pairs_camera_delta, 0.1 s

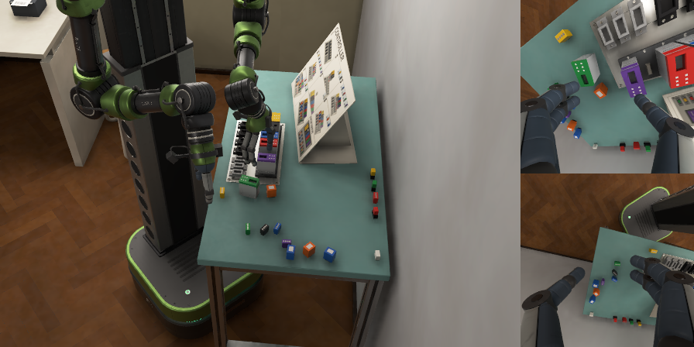R -135 31 1384, -1 68 73, -24 -71 66, 64, tips 0 -41 145, 12 40 146, -12 40 146. L 1 -61 1673, 5 83 55, 58 -47 67, 78, tips 0 48 146, 12 -47 146, -12 -47 147. Base. Camera 1303, 1 -68 -73

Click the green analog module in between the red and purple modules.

R: position x=+0 y=+0 z=+0 grip=-1 thumb thumb_x=+0 thumb_y=+0 thumb_z=+0 index index_x=+0 index_y=+0 index_z=+0 middle middle_x=+0 middle_y=+0 middle_z=+0 | L: position x=-7 y=+7 z=-9 rotation rx=-5.6 ry=-20.3 rz=-13.2 grip=-1 thumb thumb_x=+0 thumb_y=+0 thumb_z=+0 index index_x=+0 index_y=+0 index_z=+0 middle middle_x=+0 middle_y=+0 middle_z=+0 | base forward=+0 left=+0 turn_left=+0.0
